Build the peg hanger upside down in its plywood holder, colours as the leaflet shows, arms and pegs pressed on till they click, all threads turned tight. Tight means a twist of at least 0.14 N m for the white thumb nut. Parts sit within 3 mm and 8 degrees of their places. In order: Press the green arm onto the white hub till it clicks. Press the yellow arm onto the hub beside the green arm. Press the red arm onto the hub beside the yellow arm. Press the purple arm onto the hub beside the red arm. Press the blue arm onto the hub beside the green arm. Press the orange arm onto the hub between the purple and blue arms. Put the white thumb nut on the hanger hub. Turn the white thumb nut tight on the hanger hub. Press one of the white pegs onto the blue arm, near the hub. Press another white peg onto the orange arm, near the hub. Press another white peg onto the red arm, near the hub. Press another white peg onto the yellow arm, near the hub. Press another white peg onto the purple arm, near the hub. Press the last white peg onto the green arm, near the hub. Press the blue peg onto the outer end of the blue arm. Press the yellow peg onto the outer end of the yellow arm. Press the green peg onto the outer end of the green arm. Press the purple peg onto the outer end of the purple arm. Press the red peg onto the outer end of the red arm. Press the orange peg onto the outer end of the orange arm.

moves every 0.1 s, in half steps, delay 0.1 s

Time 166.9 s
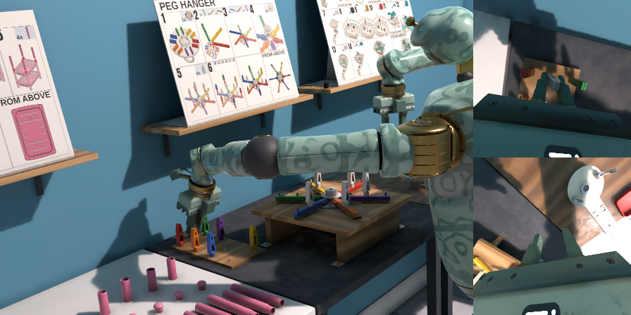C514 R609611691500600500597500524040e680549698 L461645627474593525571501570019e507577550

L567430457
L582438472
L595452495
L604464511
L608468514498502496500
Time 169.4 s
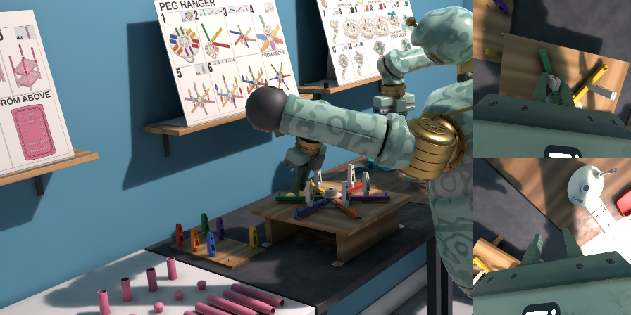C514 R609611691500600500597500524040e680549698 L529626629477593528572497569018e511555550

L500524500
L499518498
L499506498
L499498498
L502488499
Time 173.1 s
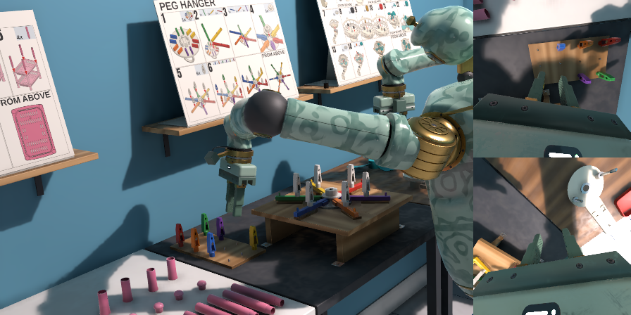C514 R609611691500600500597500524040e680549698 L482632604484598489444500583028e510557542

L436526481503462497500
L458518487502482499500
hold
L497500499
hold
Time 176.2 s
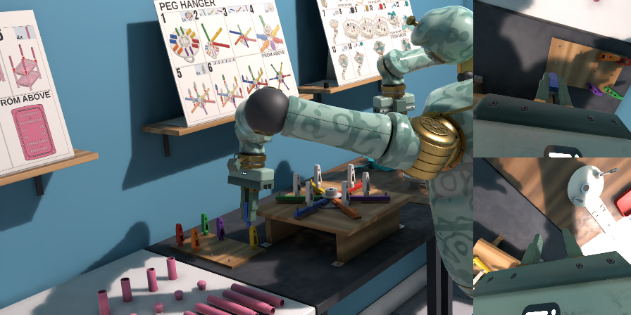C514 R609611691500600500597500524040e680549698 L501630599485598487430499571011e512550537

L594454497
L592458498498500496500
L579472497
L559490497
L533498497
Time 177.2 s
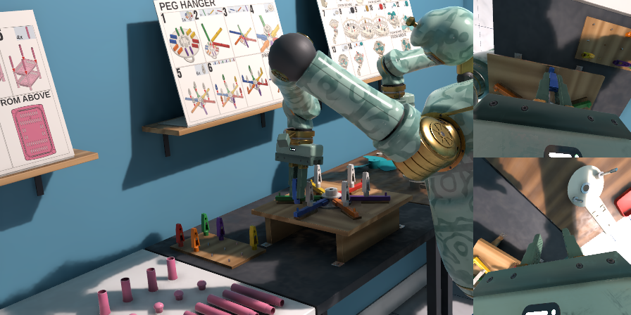C514 R609611691500600500597500524040e680549698 L526620599487598488430500572011e524530542

L501514497
L502514499499500503500
L500516500
L500516500
L500520500
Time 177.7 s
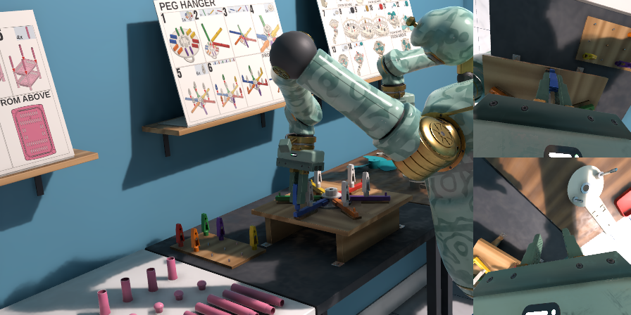C514 R609611691500600500597500524040e680549698 L526624598485598487431499572011e525529546

L500524500
L500516500
L502506499
L502496499
L502490499
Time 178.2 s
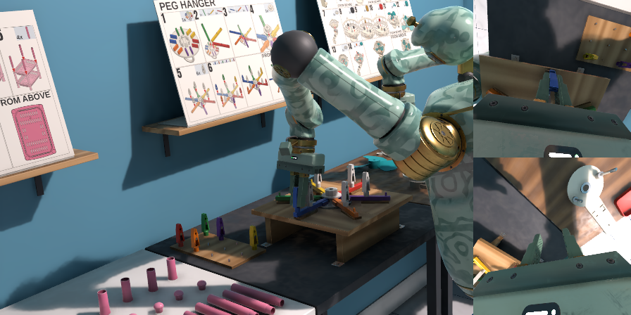C514 R609611691500600500597500524040e680549698 L526625598485598487431499572011e526529547

L502488499
hold
hold
hold
L500504500
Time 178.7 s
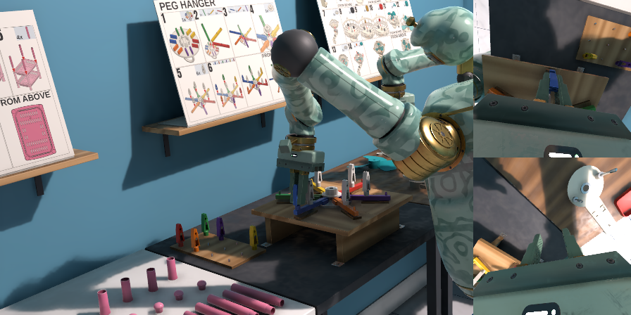C514 R609611691500600500597500524040e680549698 L526624598486598487431499572011e526528546

L500510500
hold
hold
hold
L502500499500500500517
hold
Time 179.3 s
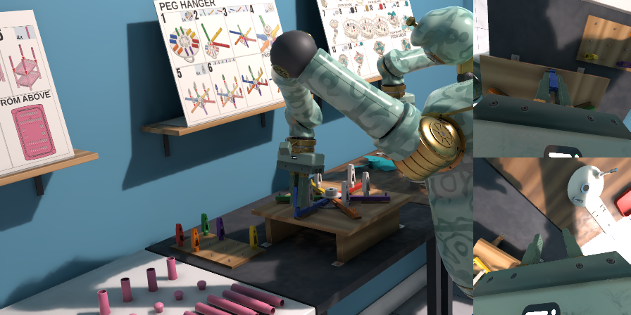C514 R609611691500600500597500524040e680549698 L526625598485598487431499572011e526529547

hold
L500500500
L500498500
L499484498
L495470493e496500474
L483466481e484514452
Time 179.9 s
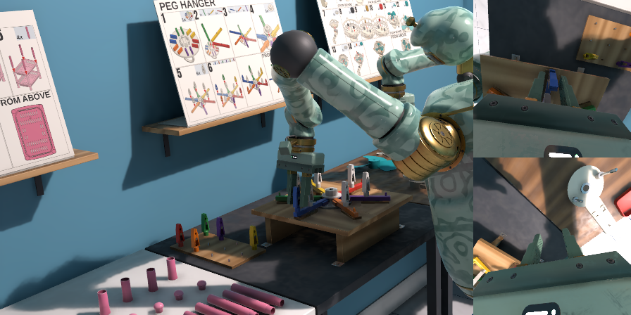C514 R609611691500600500597500524040e680549698 L526623598485598487431499572028e525529544

L467470468e478524438
L453474461501500497500e475534426
L445478462e473546429
L453496481503500497500e473550455
L462520507504500494500e470552486
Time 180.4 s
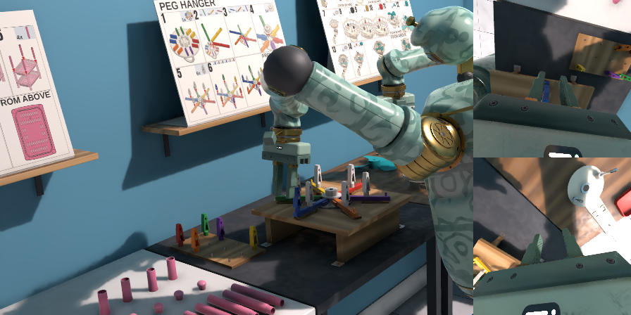C514 R609611691500600500597500524040e680549698 L515616590487598488431500572028e519539527

L463538531507500491500e466562512
L458550544509498490500e468560522
L454560550512498488500
L450560551513498490500
L459552543510498494500
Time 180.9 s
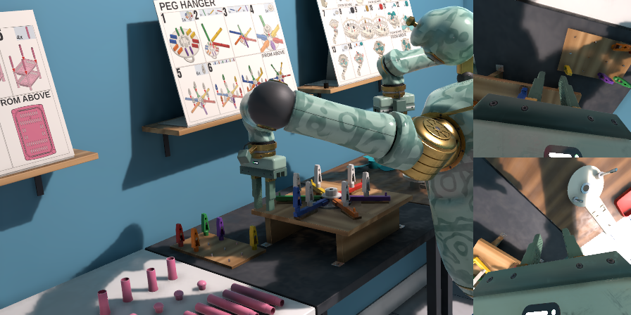C514 R609611691500600500597500524040e680549698 L503629600497600496430501571028e511554534

L470540532507500497500
L485520515
L495504504
L501498502502500499500
hold
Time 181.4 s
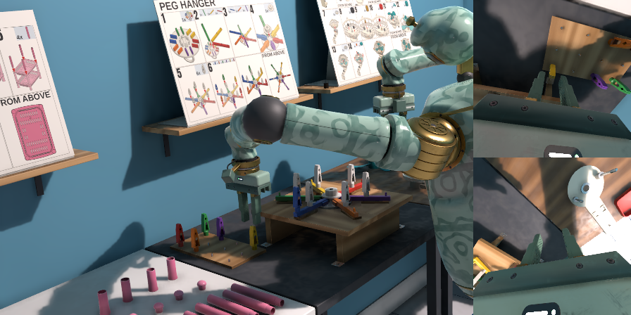C514 R609611691500600500597500524040e680549698 L497636605500600500430500571028e510558537

hold
L502522499501500502500
L503546501
L502558504
L502558504499498503500
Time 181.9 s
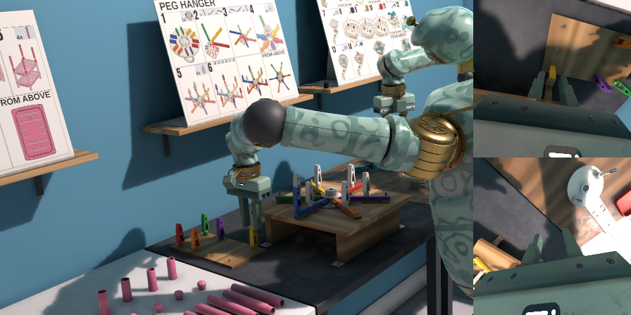C514 R609611691500600500597500524040e680549698 L498642606500600500430500571028e508562539

L503544501
L502526499
L502512499
hold
hold
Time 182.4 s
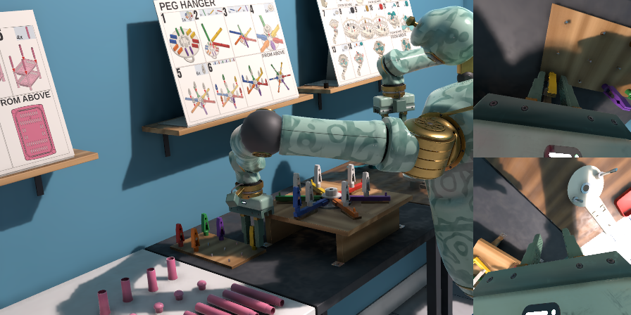C514 R609611691500600500597500524040e680549698 L498651606499600500429499571028e508565541

hold
L499498498500500500472
hold
hold
hold
L500484500
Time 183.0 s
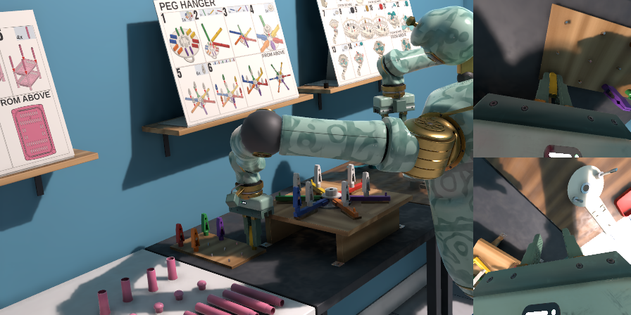C514 R609611691500600500597500524040e680549698 L498651606499600500429499571011e508565541

L501458502
L505432507499500503500
L509408516495502504500
L519402531
L535410546496500502500
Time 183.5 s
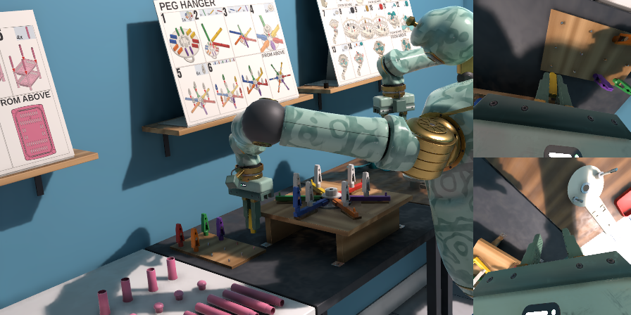C514 R609611691500600500597500524040e680549698 L499635609497600498430499571011e510555542

L546428559498500501500
L558446571
L565464579501502497500
L571478581
L573488582503500497500
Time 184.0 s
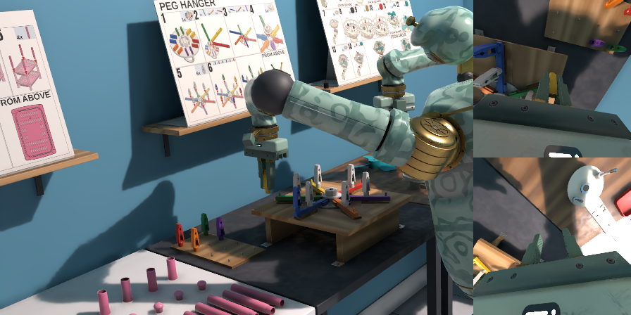C514 R609611691500600500597500524040e680549698 L513619628497600497430500571011e517546561

L575496581
L578502578504502498500
L579506575504502498500
L573506565503500497500
L563506547503500497500
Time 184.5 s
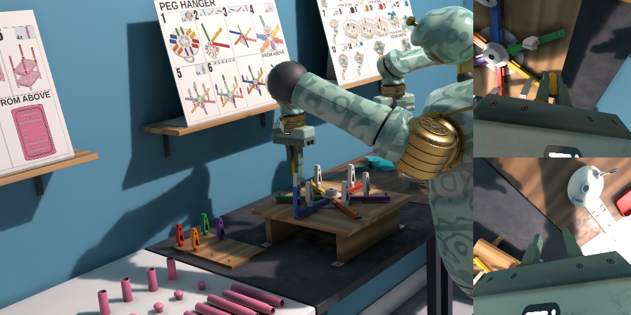C514 R609611691500600500597500524040e680549698 L534619649499600499430500572011e528547581

L542504528
L518500512
hold
hold
hold
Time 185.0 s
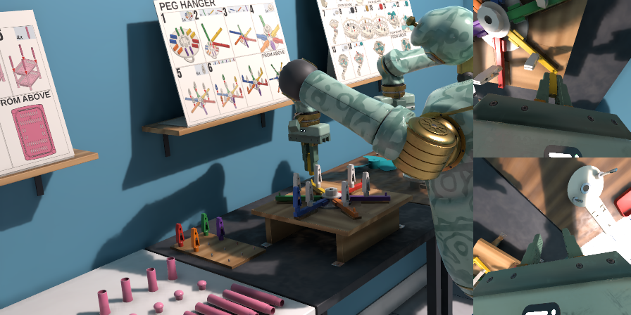C514 R609611691500600500597500524040e680549698 L541620655500600500430500572011e531546585

hold
L501508502501500502500
L502516504502502504500
L501518502
L500514500
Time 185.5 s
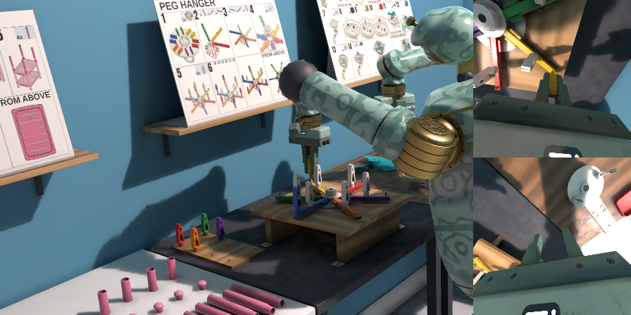C514 R609611691500600500597500524040e680549698 L542623656499600500431499573011e531548586

L501514497
L502516499
L502522499
L502524499
L502518499
